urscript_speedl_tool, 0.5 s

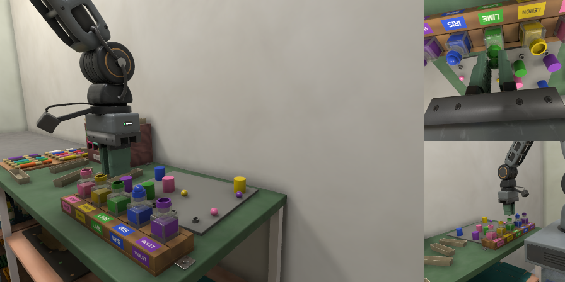R -184 128 444, 0 100 0, -80 0 60, 14. Base. Camera 250, 0 18 98, 100 1 0

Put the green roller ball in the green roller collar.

speedl(in_tool([0.000, 0.000, 0.033, 0.00, 0.00, 0.00]), a=5)
rq_move(229)
set_base([0.000, 0.000, 0.000])
